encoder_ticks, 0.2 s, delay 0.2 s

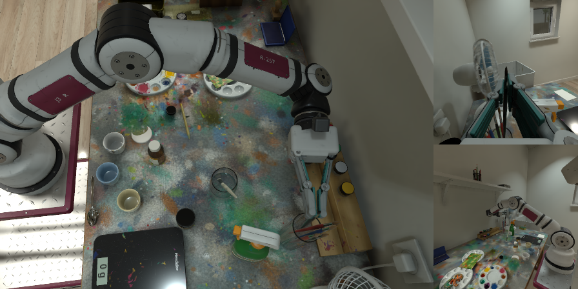R joints -3 52 -8 65 -77 93 -56, 949 -247 303, -18 -98 -8, -97 19 -14, 6. Torso joints 290. Camera 734 -356 824, 10 43 -90, 99 -12 5
2010,2635,1960,2782,1176,3109,1412,6,290

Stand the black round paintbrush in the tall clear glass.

2006,2698,1960,2776,1190,3101,1469,0,290
